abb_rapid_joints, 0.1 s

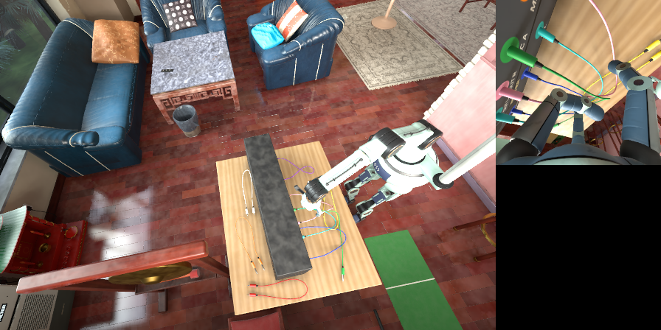R joints -13 52 52 -5 74 -164, 632 131 137, -4 -7 -100, -100 4 4, 81, tips 0 28 102, 51 30 150, -50 29 150. Torso joints 304. Base. Camera 942 456 1254, -6 -51 -86, -96 27 -9
MoveAbsJ [-13.0,51.5,51.8,-4.9,74.4,-163.6], vmax, fine, tool0;
g_MoveTo 80.6;
Set_thumb [0.0,27.9,101.9];
Set_index [50.7,29.5,150.4];
Set_middle [-50.4,29.2,150.1];
Set_torso [304.4];
Set_base [0.0,0.0,0.0];

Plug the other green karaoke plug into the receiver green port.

g_MoveTo 106.2;
Set_thumb [0.0,27.8,101.6];
Set_index [67.3,39.3,147.2];
Set_middle [-67.4,39.2,146.1];
Set_base [0.1,0.0,0.0];
